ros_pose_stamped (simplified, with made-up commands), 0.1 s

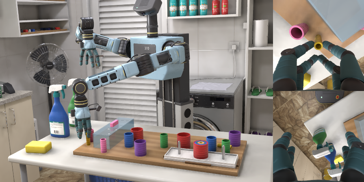R 373 -172 1168, 0 0 -100, 0 100 0, 112, tips 19 -66 131, 19 66 131, -19 66 131, -19 -66 131. L 626 170 902, 0 0 -100, 26 97 0, 15, tips 19 15 131, 19 -16 131, -19 -8 132, -19 6 132. Base. Camera 1339 1514 1414, -59 -78 -21, -79 61 -4
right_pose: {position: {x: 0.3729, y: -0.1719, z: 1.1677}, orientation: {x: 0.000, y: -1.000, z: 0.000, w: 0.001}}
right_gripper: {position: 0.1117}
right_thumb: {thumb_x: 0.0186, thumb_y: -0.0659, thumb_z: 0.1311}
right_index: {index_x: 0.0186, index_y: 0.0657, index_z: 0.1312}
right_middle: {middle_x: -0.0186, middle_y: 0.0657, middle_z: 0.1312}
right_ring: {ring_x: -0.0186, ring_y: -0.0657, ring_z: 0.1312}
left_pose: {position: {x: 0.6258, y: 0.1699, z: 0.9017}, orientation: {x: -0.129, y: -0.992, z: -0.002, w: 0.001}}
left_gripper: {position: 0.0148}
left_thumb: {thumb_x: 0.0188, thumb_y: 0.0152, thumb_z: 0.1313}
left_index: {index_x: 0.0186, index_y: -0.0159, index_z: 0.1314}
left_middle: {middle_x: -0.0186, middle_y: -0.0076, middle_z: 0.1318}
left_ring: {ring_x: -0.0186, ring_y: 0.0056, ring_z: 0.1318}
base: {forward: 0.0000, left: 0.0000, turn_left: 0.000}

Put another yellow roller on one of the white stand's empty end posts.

right_pose: {position: {x: 0.3732, y: -0.1721, z: 1.1676}, orientation: {x: 0.000, y: -1.000, z: 0.000, w: 0.001}}
left_pose: {position: {x: 0.6265, y: 0.1696, z: 0.9058}, orientation: {x: -0.129, y: -0.992, z: -0.002, w: 0.001}}
left_gripper: {position: 0.0000}
left_thumb: {thumb_x: 0.0188, thumb_y: 0.0032, thumb_z: 0.1263}
left_index: {index_x: 0.0186, index_y: 0.0021, index_z: 0.1234}
left_middle: {middle_x: -0.0186, middle_y: 0.0074, middle_z: 0.1228}
left_ring: {ring_x: -0.0186, ring_y: -0.0114, ring_z: 0.1218}
